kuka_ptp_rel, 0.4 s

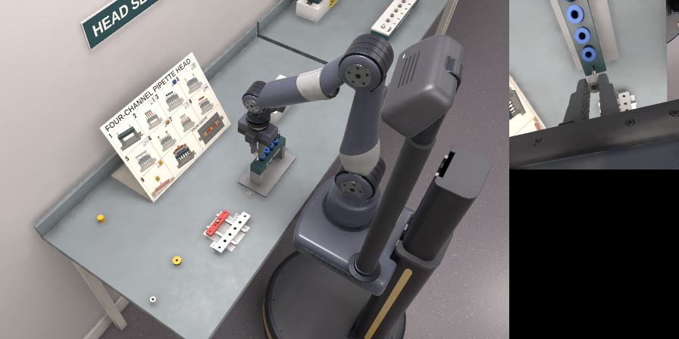R joints -5 14 112 0 55 -85, 374 29 173, 0 0 -100, -100 0 0, 15. Torso joints 549. Base. Camera -111 793 1262, 33 -51 -79, -84 -55 1

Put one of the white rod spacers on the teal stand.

PTP_REL {A1 0.14, A2 1.10, A3 0.76, A4 0.00, A5 -1.86, A6 -0.14}
GRIP(10.0)
